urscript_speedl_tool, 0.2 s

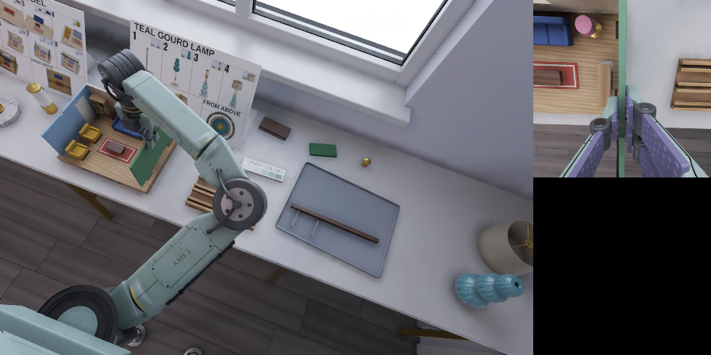R -234 731 448, 0 100 -2, 95 0 -31, 5. Base. Camera 911, 11 90 43, 99 -12 0

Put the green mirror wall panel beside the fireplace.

speedl(in_tool([0.023, -0.043, 0.061, 0.01, 0.02, 0.10]), a=5)
rq_move(255)
set_base([0.000, 0.000, 0.00])
